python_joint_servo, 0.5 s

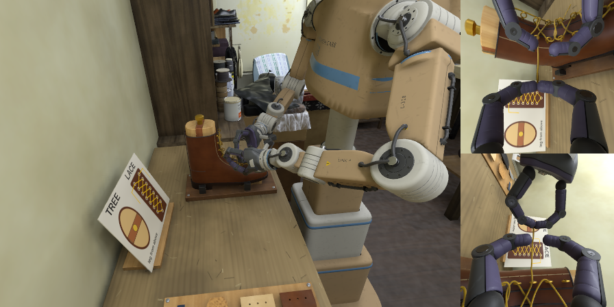R joints 11 11 -58 83 2 7 26, 391 84 195, 58 81 -5, 18 -7 98, 15, tips 0 -16 130, 0 15 131. L joints 26 47 -76 109 13 -17 66, 421 116 185, 68 -63 -38, -51 -4 -86, 0, tips 0 8 130, 0 -7 131. Torso joints 667. Base. Camera 447 828 642, -4 -86 -51, -100 8 -5
right.servo_j([0.199, 0.197, -1.009, 1.457, 0.034, 0.114, 0.460])
right.gripper.move(0.015)
right.move_thumb(0.000, -0.016, 0.130)
right.move_index(0.000, 0.015, 0.131)
left.servo_j([0.457, 0.823, -1.318, 1.898, 0.222, -0.294, 1.146])
left.gripper.move(0.000)
left.move_thumb(0.000, 0.008, 0.130)
left.move_index(0.000, -0.007, 0.131)
torso.move(0.667)
base.move(0.000, 0.000, 0.000)

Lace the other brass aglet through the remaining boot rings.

right.servo_j([0.453, 0.070, -1.089, 1.080, -0.233, 0.472, 0.564])
left.servo_j([0.357, 0.940, -1.281, 2.224, 0.319, -0.709, 1.158])
left.move_thumb(0.000, -0.002, 0.124)
left.move_index(0.000, 0.010, 0.120)
